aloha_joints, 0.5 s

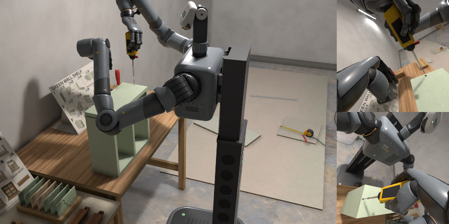R joints 69 56 -14 112 138 -107 -58, 396 -98 520, 18 20 -96, -81 58 -3, 39, tips 17 19 123, 26 71 125, 6 77 125, -14 63 120. L joints 54 35 -20 114 92 -82 -8, 496 -33 431, -6 -31 -95, -13 95 -30, 0, tips 23 -44 81, 23 -47 124, 6 -44 75, -13 -40 67. Torso joints 682. Base. Camera -254 1461 1092, 26 -84 -48, -96 -28 -1
[0.945, 0.603, -0.355, 1.983, 1.601, -1.429, -0.136, 0.00, 0.023, -0.044, 0.081, 0.023, -0.047, 0.124, 0.006, -0.044, 0.075, -0.013, -0.040, 0.067, 1.211, 0.982, -0.245, 1.961, 2.407, -1.871, -1.012, 0.40, 0.017, 0.019, 0.123, 0.026, 0.071, 0.125, 0.006, 0.077, 0.125, -0.014, 0.063, 0.120, 0.682, 0.000, 0.000, 0.000]

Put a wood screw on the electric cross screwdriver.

[0.944, 0.604, -0.355, 1.984, 1.601, -1.429, -0.136, 0.00, 0.023, -0.045, 0.081, 0.024, -0.047, 0.124, 0.006, -0.044, 0.075, -0.013, -0.040, 0.067, 1.195, 0.982, -0.247, 1.974, 2.396, -1.865, -1.019, 0.25, 0.025, 0.074, 0.095, 0.023, 0.033, 0.108, 0.006, 0.055, 0.117, -0.014, 0.063, 0.120, 0.682, 0.000, 0.000, 0.000]
